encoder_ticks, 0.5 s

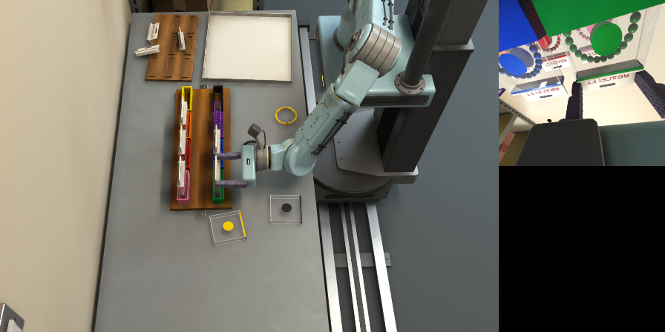R joints -81 62 -26 97 -124 73 -34, 490 478 106, 100 0 1, 0 100 3, 69. Torso joints 495. Base. Camera 440 1237 1281, -2 -53 -85, -100 3 0
1129,2758,1754,3149,642,2880,1656,69,495,0,0,2048

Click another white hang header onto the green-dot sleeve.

1135,2788,1763,3133,652,2873,1648,59,492,0,0,2048
